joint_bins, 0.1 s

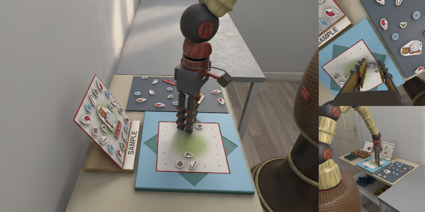R joints -19 32 33 81 1 34 47, 609 200 39, 0 0 -100, -47 -88 0, 37. Torso joints 250. Camera 655 709 495, 6 -78 -63, -100 -8 0

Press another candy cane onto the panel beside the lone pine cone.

126 131 126 124 128 131 130 71 128
